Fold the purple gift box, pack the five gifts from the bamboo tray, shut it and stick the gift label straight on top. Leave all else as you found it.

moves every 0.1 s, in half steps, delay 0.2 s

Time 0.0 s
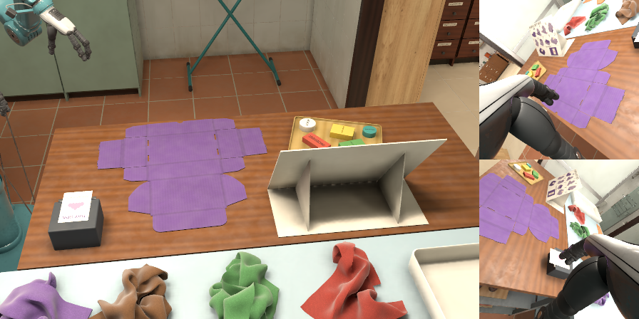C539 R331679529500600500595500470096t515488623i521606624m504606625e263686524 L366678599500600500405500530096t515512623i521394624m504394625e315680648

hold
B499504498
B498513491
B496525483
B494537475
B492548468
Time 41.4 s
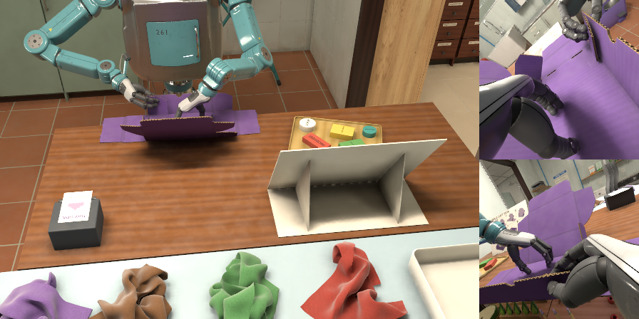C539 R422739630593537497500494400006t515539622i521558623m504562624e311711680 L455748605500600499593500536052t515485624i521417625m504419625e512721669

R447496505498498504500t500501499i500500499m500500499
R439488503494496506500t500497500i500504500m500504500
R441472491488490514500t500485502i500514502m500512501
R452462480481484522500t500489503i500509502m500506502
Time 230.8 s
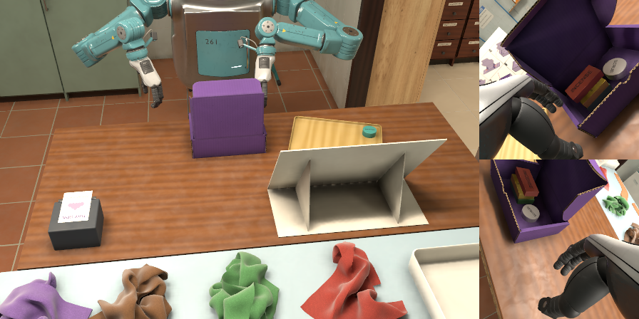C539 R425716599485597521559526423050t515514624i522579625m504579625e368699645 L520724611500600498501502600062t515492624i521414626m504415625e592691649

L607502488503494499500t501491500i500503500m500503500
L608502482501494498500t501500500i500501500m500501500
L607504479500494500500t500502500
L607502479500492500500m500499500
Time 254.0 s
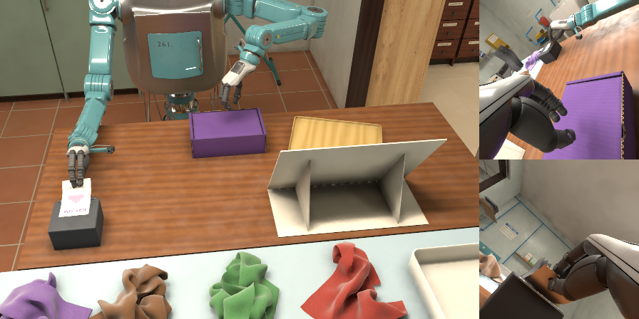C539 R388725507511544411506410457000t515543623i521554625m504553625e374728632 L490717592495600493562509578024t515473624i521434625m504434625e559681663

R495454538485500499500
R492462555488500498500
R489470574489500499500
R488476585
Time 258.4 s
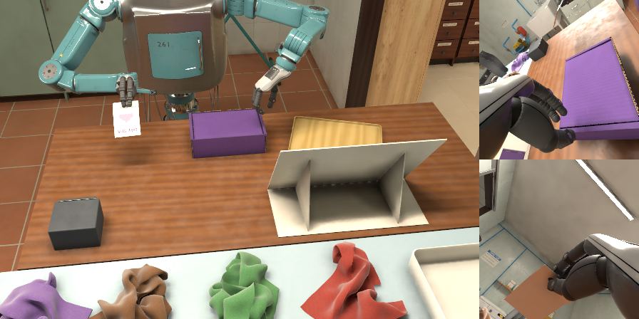C539 R418706573513526404504403474000t516543624i522553625m504553625e339725641 L518717586499600500579501561024t515473624i521434625m504433625e561681666

R601504537e600536489
R602504538500500500500e601530494
R601504540e604524498
R601504540e601510494
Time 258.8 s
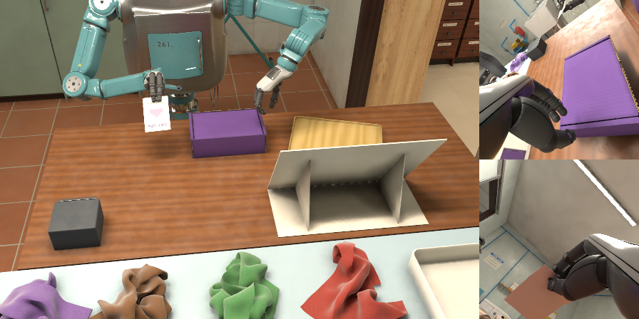C539 R437707580513526404504403474000t516543624i522553625m504553625e355731638 L518717586500600500579500561024t515473624i521434625m504433625e561681666

R601504540e599502498
R601504540e599502507
R602508535e600498514
R603514529e598480501
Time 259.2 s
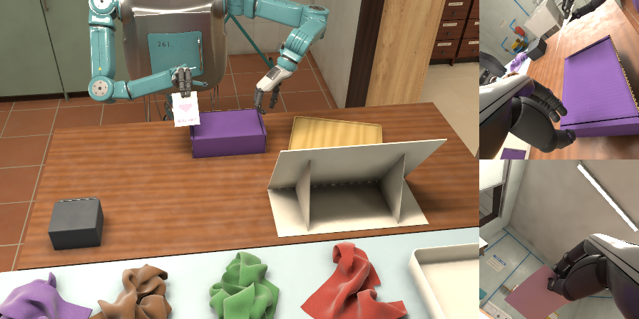C539 R461708589512526404504403475000t516543624i522553625m504553625e382734638 L518717586500600500579500561024t515473624i521434625m504433625e561681666

R602522522e596462491
R601530512e595464502
R582530504e575476516
R543516501
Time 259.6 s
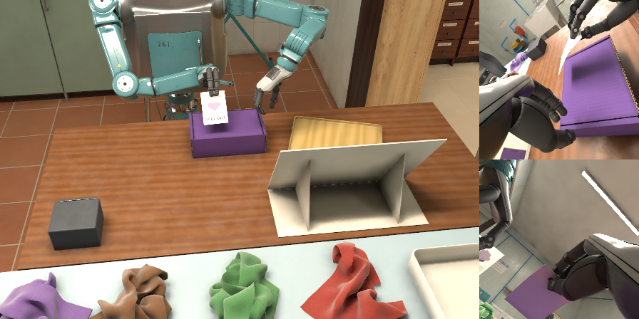C539 R482712593512525404503403475000t516543624i522553625m504553625e402728639 L518717586500600500579500561024t515473624i521434625m504433625e561681666

R512506500
hold
hold
hold
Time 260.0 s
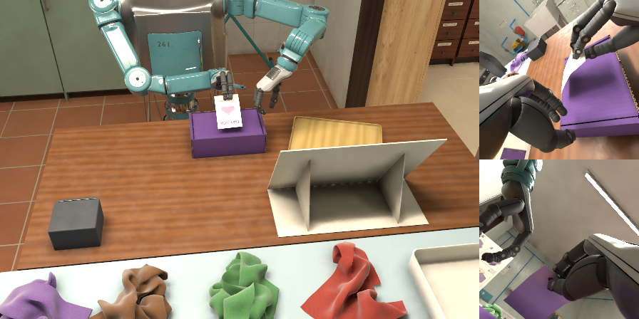C539 R488714594512526404504403475000t516543624i522553625m504553625e408727640 L518717586500600500579500561024t515473624i521434625m504433625e561681666

Rt501514494i498487494
R497504501
R494516503
R493528505 L495502497
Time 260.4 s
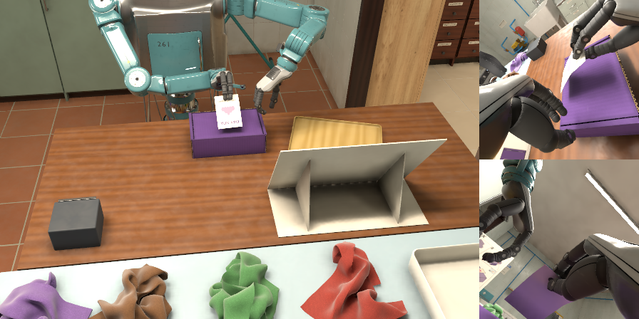C539 R488715594512526404504403474000t515543623i520553625m504553625e407727640 L518717586500600500579500561024t515473624i521434625m504433625e561681666

R494532506 L482504492500502500500
R496532507 L468506487500504500500
R497532510 L463508484500506500500
R498530512 L465508485500506500500
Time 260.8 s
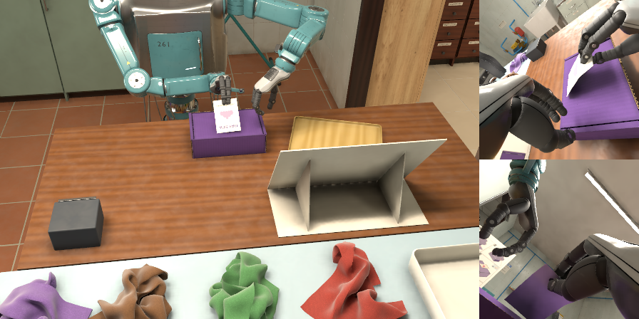C539 R486721595513526404504403474000t515543623i519553625m504552625e406729642 L515718585500600500580500560024t515473624i521434625m504433625e559681663

R499528515 L465506485500506500500
R499524513 L465506485500504500500
R499514506 L465508485500504500500
L465508485500504500500
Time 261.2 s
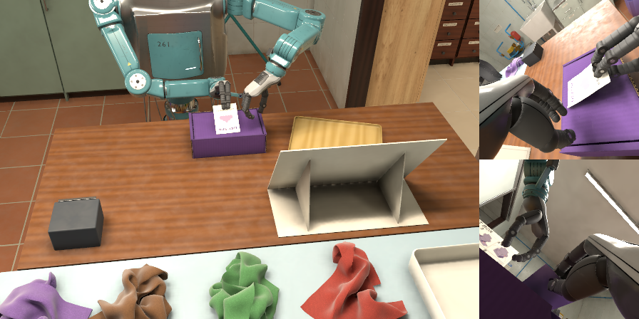C539 R486727598512526404504403474000t515543623i519553625m504552625e406732645 L507720582500600500582500557024t515473624i521434625m504433625e556682658

L465506485500504500500
L472504489500504500500
L485502494
hold
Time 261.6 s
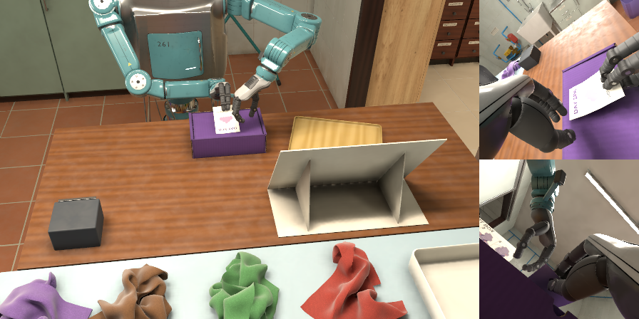C539 R486727598512526404504403474000t515543623i519553625m504552625e406732645 L500721579500600500584500554024t515473624i521434625m504433625e552683653

hold
L466518500
L436536497
L434540496e479512480
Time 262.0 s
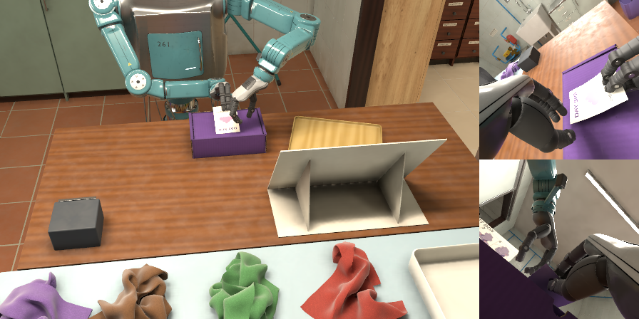C539 R486727598512526404504403474000t515543623i519553625m504552625e406732645 L498722579500600500584500554024t515473624i521434625m504434625e551684652

L454532497
L478522499
L493520501
L500518500
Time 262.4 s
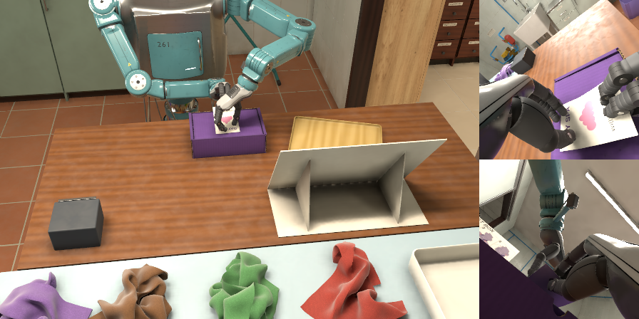C539 R486727598512526404504403474000t515543623i519553625m504552625e406732645 L487729578500600500584500554024t515473624i521434625m504433625e547686649

L500518500
L502524501t499499500
Rt501511496i501491496m500494497 L502528501
R500498500t500504499i500497499m500498499 L502530501
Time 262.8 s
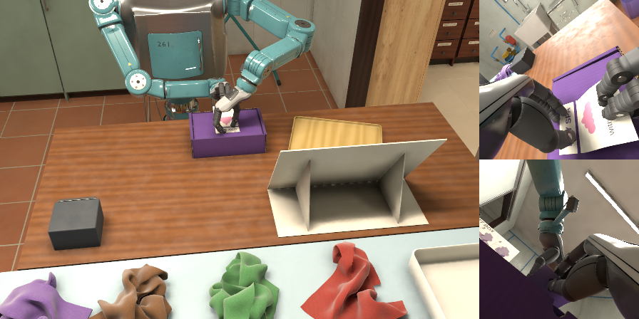C539 R486727598512526404504403474000t515542624i519552624m504552625e406732645 L487730578499600499584501554024t516474624i521434625m504435625e547687649

R501496498t500499500i500501500m500501500
R501494498t500499500i499502500m500502500 Lm500498501
Rt500501500i499500500m501500500 Lm500499501
R499496497t500501499i499500500m500501500 Lt500495499i500502500m500501500
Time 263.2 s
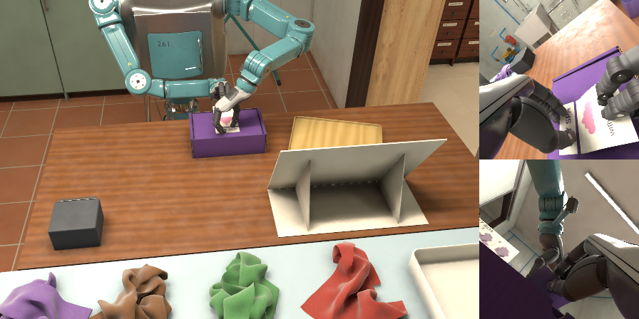C539 R486726598512526404504403474000t515540624i520553624m504553625e406732645 L487730578500600499584501554025t516474624i521435625m504435625e547687649

R500496496t500499499i500502500m500502500 Lt500492499i500504500
R500496496t500492499i500509500m500510500 L504530502m500501500
R502496496t499497500i501504501m500503500 Li500503499
R502496496t499492500i501508501m500507500 Lt500493499
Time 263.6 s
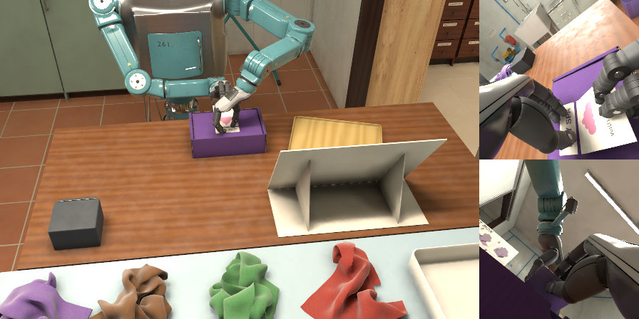C539 R486725598513526404504403474004t515537624i519556624m504557625e406732645 L487730578499600499584501554024t516474624i521435625m504436625e547687649

R502496496t499493500m500503500 Lt500495499i500501499m500499500
R500496496t500487499i501510500m500509500 Lt500497500
Rt500488499i501507500m500507500 Lt499498500i500498501
R500500496t500490500
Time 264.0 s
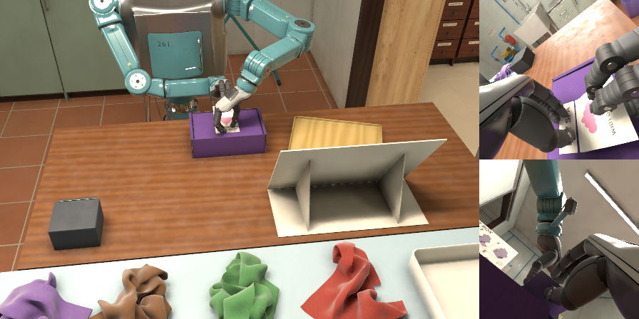C539 R486724598513526404504403474022t515527624i520565625m504564625e406731644 L487730578500600500584500554021t516472624i521437624m504436624e547687649

Rt500494500 Lt499497500
Rt500498500m500501500 Lt499498500
Rt500501500
Rt500502501 Lt499499500m500499501
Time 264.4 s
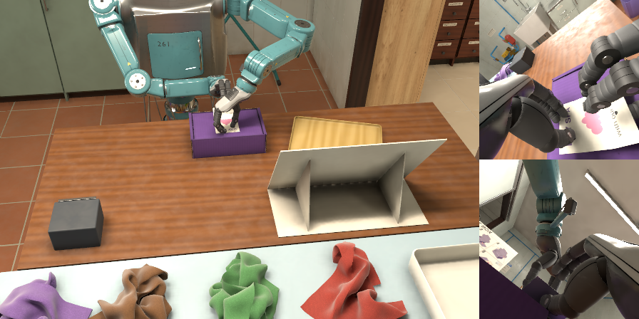C539 R486724597512526404504403474036t515518623i521569625m504569625e406731644 L487730578500600500584500554021t516472624i521437625m504436624e547687649

Rt500503501 Li500497501
Rt500504501
R503502495t500504500 Lt499500500m500498501
Rt500504500
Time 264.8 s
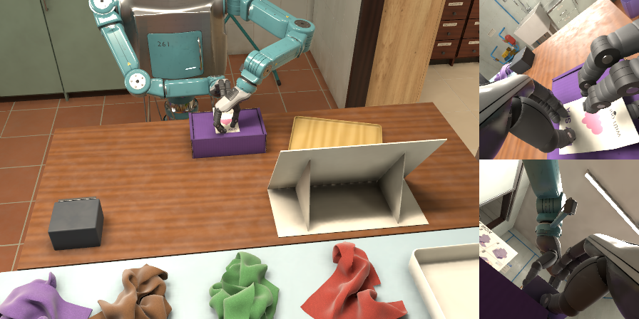C539 R486724597512526404504403474033t515521624i521569625m504569625e406731644 L487730578500600500584500554021t516472624i521438625m504436624e547687649

hold
Rt501502500
Lt499499501
Lt499498500i500497500
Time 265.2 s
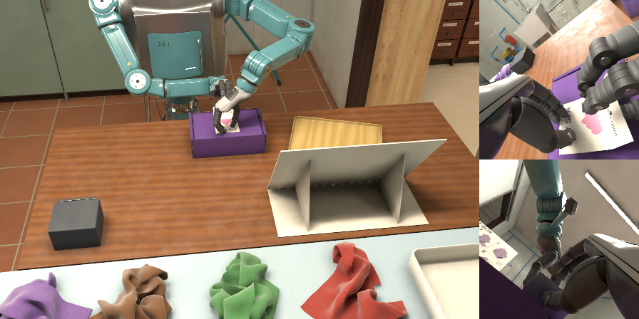C539 R486724597512526404504403474030t515524624i521569625m504569625e406731644 L487730578500600499584501554021t516472624i521438625m504436624e547687649

R500502500
R498502508
R497502514 Li500499501m500499501
R498500517 Lt500496499i500501500
